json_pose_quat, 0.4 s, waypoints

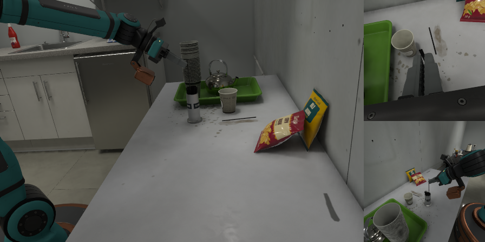R 388 500 219, 73 32 -60, 41 -91 0, 3. Camera 857 -414 431, -44 81 -38, 89 44 -11
{"arm": {"position": [0.388, 0.500, 0.219], "rotation": [0.092, -0.875, -0.187, -0.437], "gripper": 0.003}}

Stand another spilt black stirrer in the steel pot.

{"arm": {"position": [0.389, 0.500, 0.164], "rotation": [0.092, -0.875, -0.187, -0.436], "gripper": 0.000}}
